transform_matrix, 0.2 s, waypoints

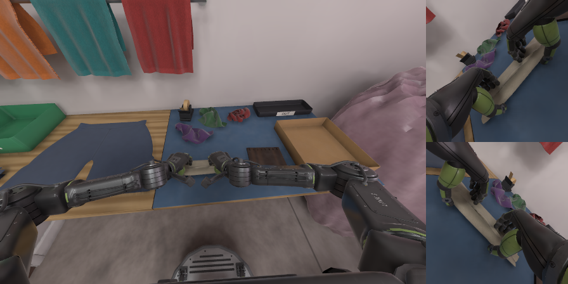R 453 -29 805, 21 9 -97, 91 34 23, 42, tips 15 18 125, 21 75 125, 4 75 125, -13 76 122, -28 78 109. L 454 96 805, 19 -7 -98, -93 32 -20, 49, tips 15 -15 124, 22 -79 125, 4 -78 125, -13 -79 121, -27 -81 109. Base. Head -3 46. Camera 102 -4 1344, 69 -4 -72, -5 -100 0
right matrix: -0.353 0.912 0.208 0.453 0.936 0.341 0.092 -0.029 0.013 0.227 -0.974 0.805; gripper: 0.042; thumb: 0.015 0.018 0.125; index: 0.021 0.075 0.125; middle: 0.004 0.075 0.125; ring: -0.013 0.076 0.122; little: -0.028 0.078 0.109
left matrix: -0.328 -0.926 0.186 0.454 -0.945 0.321 -0.066 0.096 0.001 -0.198 -0.980 0.805; gripper: 0.049; thumb: 0.015 -0.015 0.124; index: 0.022 -0.079 0.125; middle: 0.004 -0.078 0.125; ring: -0.013 -0.079 0.121; little: -0.027 -0.081 0.109
base: 0.000 0.000 0.000
head: -0.051 0.805

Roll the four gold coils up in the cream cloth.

right matrix: -0.353 0.911 0.216 0.453 0.936 0.341 0.091 -0.029 0.010 0.234 -0.972 0.804; gripper: 0.029; thumb: 0.015 0.030 0.125; index: 0.021 0.065 0.126; middle: 0.004 0.065 0.126; ring: -0.013 0.065 0.122; little: -0.028 0.067 0.109
left matrix: -0.328 -0.926 0.185 0.453 -0.945 0.321 -0.066 0.096 0.002 -0.197 -0.980 0.804; gripper: 0.035; thumb: 0.015 -0.026 0.124; index: 0.022 -0.068 0.125; middle: 0.004 -0.068 0.125; ring: -0.013 -0.068 0.121; little: -0.027 -0.071 0.109
